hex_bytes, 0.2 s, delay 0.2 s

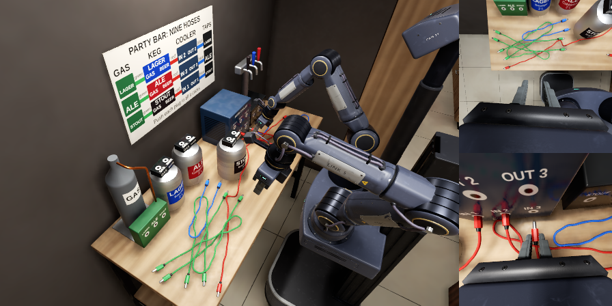R 151 913 1173, -37 90 22, 52 0 86, 14. L 96 596 504, -21 97 15, 58 0 82, 31. Base. Camera 1759, 0 68 73, 100 -1 0

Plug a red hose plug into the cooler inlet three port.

83180681B800800800FFF7FF7FC801800800800B8A800800800
